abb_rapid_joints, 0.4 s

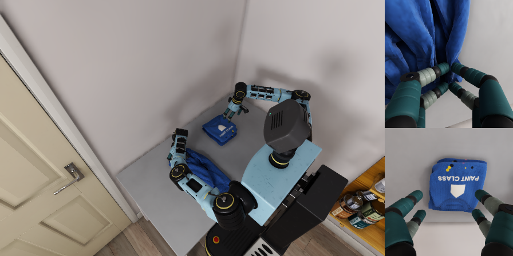R joints 65 69 -66 107 78 -87 -54, 478 -325 180, 11 1 -99, 0 100 1, 80, tips 18 -48 131, 19 48 131, -19 47 131, -19 -48 131. L joints 63 4 -79 48 51 -91 -44, 550 104 29, 0 30 -95, 0 95 30, 0, tips 18 10 129, 19 -6 127, -19 -8 129, -19 8 128. Torso joints 745. Base. Camera -25 480 1146, 48 -44 -76, -69 -72 -2
T_ROB_R: MoveAbsJ [64.7,68.5,-66.2,106.8,77.7,-87.1,-53.8], vmax, fine, tool0;
T_ROB_R: g_MoveTo 80.0;
T_ROB_R: Set_thumb [18.2,-48.0,131.1];
T_ROB_R: Set_index [18.6,48.2,131.0];
T_ROB_R: Set_middle [-18.6,47.5,131.3];
T_ROB_R: Set_ring [-18.6,-48.1,131.0];
T_ROB_L: MoveAbsJ [63.1,3.9,-79.4,48.3,51.5,-90.7,-44.2], vmax, fine, tool0;
T_ROB_L: g_MoveTo 0.0;
T_ROB_L: Set_thumb [18.5,9.9,128.6];
T_ROB_L: Set_index [18.6,-6.2,127.5];
T_ROB_L: Set_middle [-18.6,-7.6,128.5];
T_ROB_L: Set_ring [-18.6,7.6,128.3];
Set_torso [745.3];
Set_base [0.0,0.0,0.0];

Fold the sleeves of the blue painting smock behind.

T_ROB_R: g_MoveTo 80.1;
T_ROB_R: Set_thumb [18.3,-48.2,131.1];
T_ROB_R: Set_index [18.6,48.6,131.0];
T_ROB_R: Set_middle [-18.6,47.8,131.2];
T_ROB_R: Set_ring [-18.6,-48.4,131.0];
T_ROB_L: MoveAbsJ [61.9,7.7,-76.2,52.8,53.9,-88.3,-45.1], vmax, fine, tool0;
T_ROB_L: g_MoveTo 3.7;
T_ROB_L: Set_thumb [18.4,13.8,130.3];
T_ROB_L: Set_index [18.6,-12.1,129.9];
T_ROB_L: Set_middle [-18.6,-11.9,129.3];
T_ROB_L: Set_ring [-18.6,12.3,129.5];
Set_base [-0.2,0.0,0.0];
